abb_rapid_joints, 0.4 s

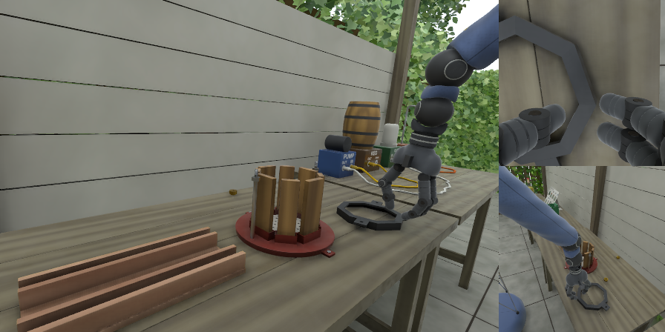R joints 36 131 -82 123 -36 3 -48, 198 -818 62, 10 -9 -99, -74 66 -14, 31, tips 0 -27 176, 15 26 178, -15 26 178. Torso joints 642. Base. Camera 409 -43 297, 27 -94 -20, -96 -29 6
MoveAbsJ [35.6,130.7,-81.7,123.4,-36.4,3.1,-48.1], vmax, fine, tool0;
g_MoveTo 31.1;
Set_thumb [0.0,-27.3,176.5];
Set_index [15.2,26.1,178.4];
Set_middle [-15.2,26.3,178.4];
Set_torso [642.0];
Set_base [0.0,0.0,0.0];

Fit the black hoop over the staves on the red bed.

MoveAbsJ [35.9,128.4,-84.4,122.5,-34.2,0.8,-49.1], vmax, fine, tool0;
g_MoveTo 21.6;
Set_thumb [0.0,-21.5,175.3];
Set_index [15.2,21.0,177.2];
Set_middle [-15.2,20.2,177.2];
Set_base [0.1,0.0,0.0];
